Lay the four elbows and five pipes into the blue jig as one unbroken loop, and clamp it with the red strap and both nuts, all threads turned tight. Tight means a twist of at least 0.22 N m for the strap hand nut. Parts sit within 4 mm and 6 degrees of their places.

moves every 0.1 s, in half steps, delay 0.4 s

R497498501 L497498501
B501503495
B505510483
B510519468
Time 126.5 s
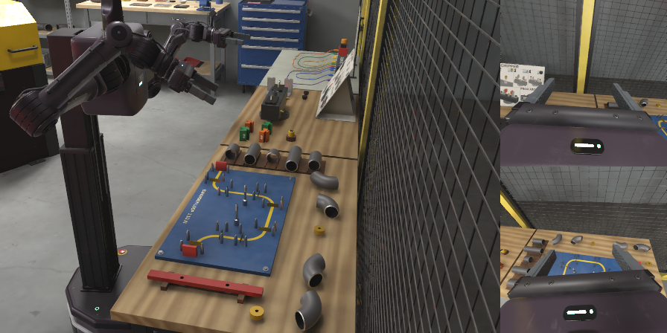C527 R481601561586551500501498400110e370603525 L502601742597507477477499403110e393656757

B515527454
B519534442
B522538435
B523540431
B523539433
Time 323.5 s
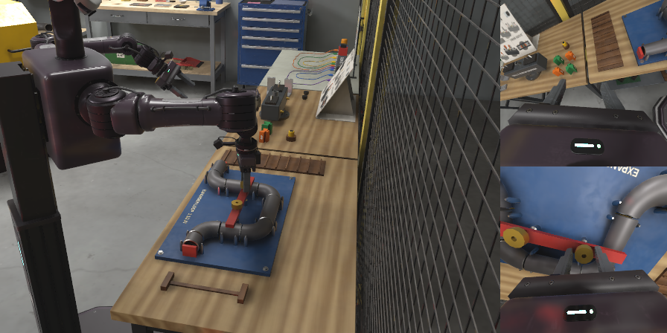C527 R503685580500600499486501599042e495594511 L447644697577564504470542414067e321598673

R499500497500392500500e498484510
R499498497500392500500
R499498497500390500500
R500500496500390500500e497478507
R500500496500392500500
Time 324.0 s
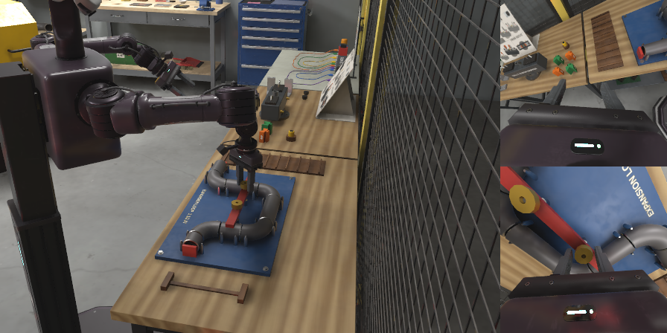C527 R503685580500600500429500570042e495591511 L447644697577564504470542414067e321598673

R499498497500392500500
R499498497500392500500e496478511
R499498497500390500500
R501498498500390500500
R499498497500392500500e499492504
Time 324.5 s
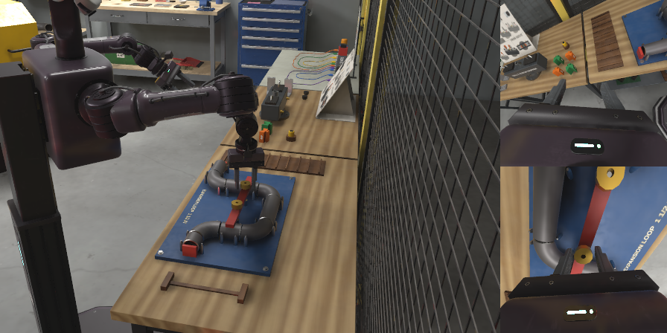C527 R503685580500600500406500465042e494584513 L447644697577564504470542414067e321598673

R500500496500392500500
R499500497502392501500e501504503
R501498498502390501500
R500500496500390500500e502506501
R499498497501392498500
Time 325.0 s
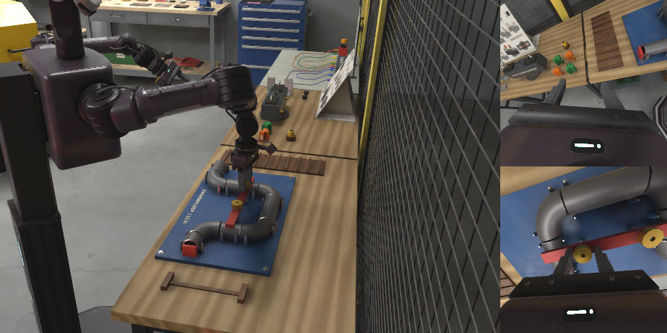C527 R503684580500600500473500404042e493580515 L447644697577564504470542414067e321598673

R499500497500392500500e500504504
R499498497500390500500
R499498497502390501500e500504504
R499498497502392501500
R500500496500392500500e500500506
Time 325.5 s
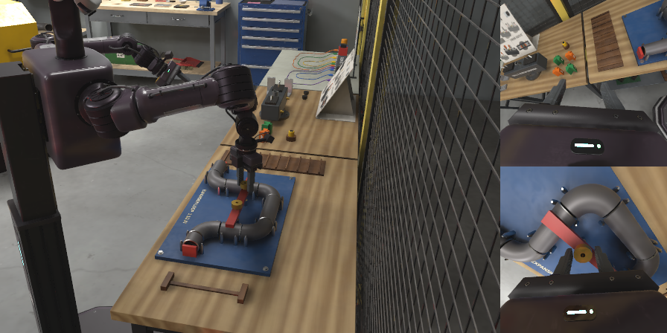C527 R503684580500600500569500427042e493580514 L447644697577564504470542414067e321598673

R501498498500390500500e501504503
R499500497500392500500
R499500497500392500460e501504503
R499498497500390500460
R500500496500398500460
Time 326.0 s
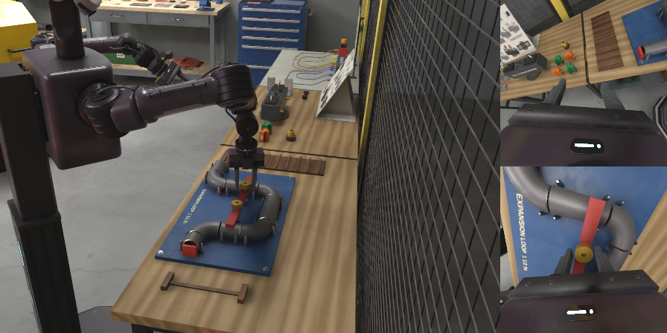C527 R503684580500600500597500523042e493580515 L447644697577564504470542414067e321598673

R499498497500438500500
R499498497500478500500
hold
hold
R499500497502502501462
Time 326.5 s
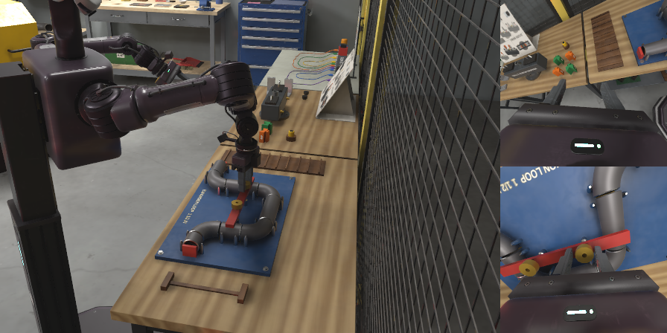C527 R503685580500600499536500593042e493579515 L447644697577564504470542414067e321598673

hold
hold
R498500495500546500500
R498500495500592500500
R498500495500608500500
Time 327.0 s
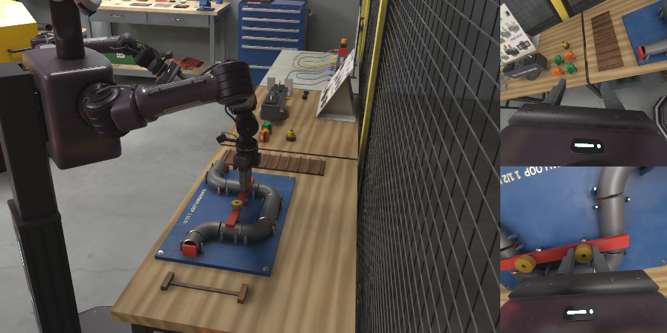C527 R503684580500600500533500594033e493578515 L447644697577564504470542414067e321598673

R498500495500610500500
R498500493500612500500
R498500493500612500500e503518497
R498500493500610500500
R498500495500610500500
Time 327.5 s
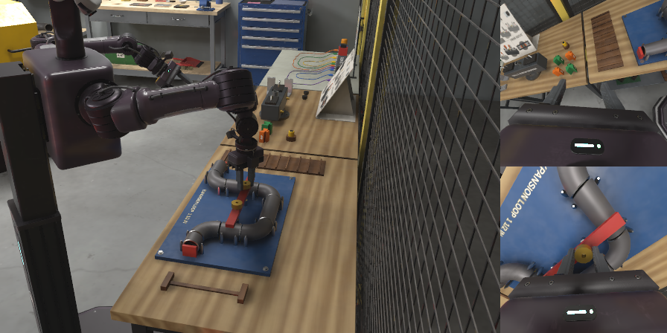C527 R503684580500600500588500547033e494583513 L447644697577564504470542414067e321598673

R498500495500612500500
R498500495500612500500e503514499
R498500493500610500500e500500506
R498500493500610500500
R498500493500610500500e500500500
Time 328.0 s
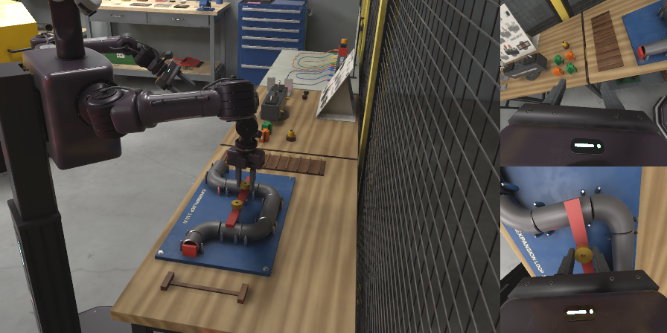C527 R503684580500600500590500457033e495587512 L447644697577564504470542414067e321598672

R498500493500612500500e500496506
R498500493500612500500
R498500493500610500500e500502504
R498500493500610500500
R498500493500610500500e500504504
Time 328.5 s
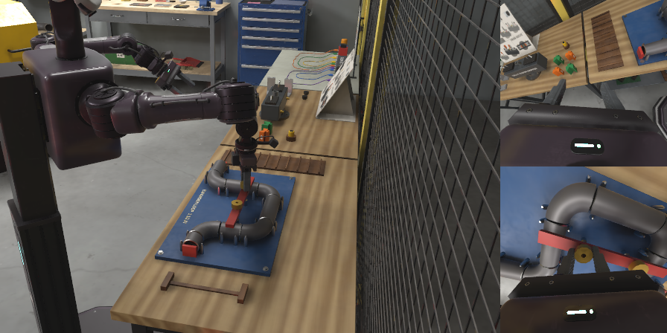C527 R503685580500600500499500400033e495589511 L447644697577564504470542414067e321598672

R498500493500612500500e500496506
R498500493500612500500
R498500493500610500500e499496502
R498500493500606500500
R498500493500580500500e500506504
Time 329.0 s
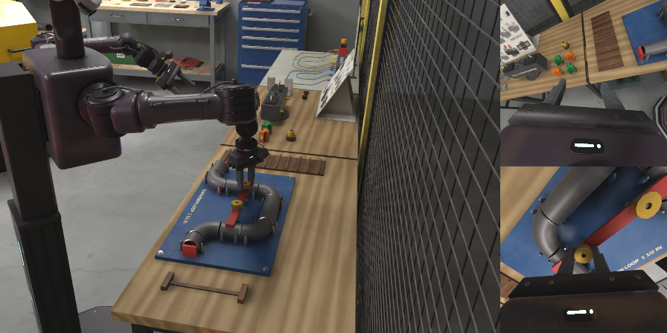C527 R503685580500600500419500441033e495590511 L447644697577564504470542414067e321598672

R498500493500552500500
R498500493500540500500
R498500493500538500500e499494508
R498500493500538500500
R498500493500542500500e499494508
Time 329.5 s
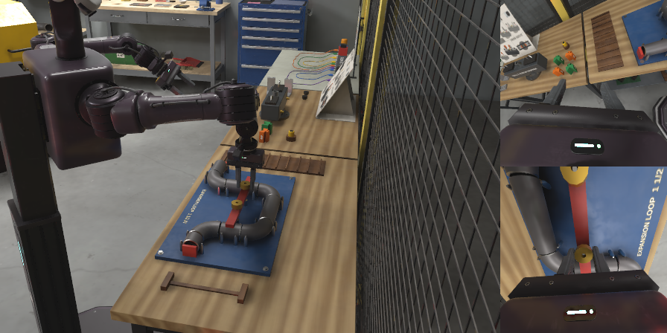C527 R503685580500600500403500525033e495589511 L447644697577564504470542414067e321598672

R498500493500568500500
R498500493500590500510
R498500493500578500509
R498500493500552500500
R498500493499540502500
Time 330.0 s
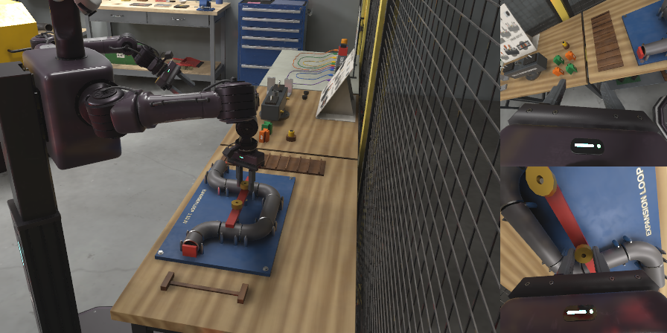C527 R503685580500600500420500560033e495588511 L447644697577564504470542414067e321598672

R498500493499538502500
R499500497500538500500e500500504
R501500498500534500500
R500498500500520500500
hold
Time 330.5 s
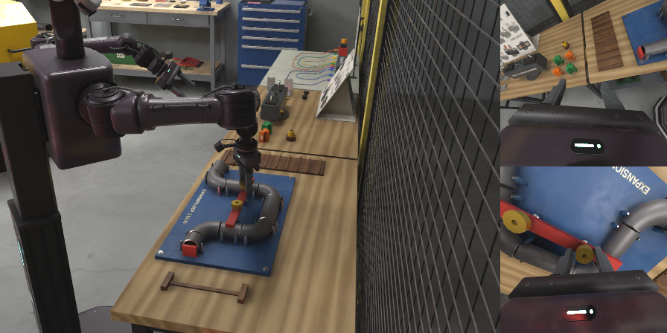C527 R503685580500600500466500594042e495592510 L447644697577564504470542414067e321598672

hold
hold
R499500497500454500500
R499500497500408500500
R499498497500392500500e499484508
R499498497500392500500
